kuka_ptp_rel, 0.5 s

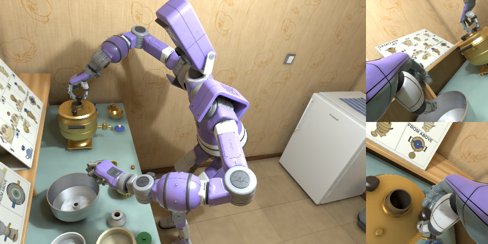R joints 140 57 -118 110 63 -64 72, 560 -256 247, -1 -1 -100, 98 -20 0, 30, tips 15 24 125, 24 69 125, 6 69 126, -10 40 66. L joints 48 78 -41 110 165 -16 -97, 509 232 202, 46 -45 -77, -54 54 -64, 34, tips 15 -23 124, 24 -71 125, 6 -71 125, -10 -40 66. Torso joints 420. Base. Camera 527 893 909, -35 -75 -56, -93 32 16

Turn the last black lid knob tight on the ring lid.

R: PTP_REL {A1 -3.11, A2 3.92, A3 3.94, A4 -13.46, A5 40.21, A6 13.51, A7 -77.47}
R: GRIP(29.5)
L: PTP_REL {A1 0.69, A2 0.62, A3 -0.01, A4 0.62, A5 -0.06, A6 0.23, A7 0.66}
L: GRIP(33.5)
SET_torso({t1 -4.2})
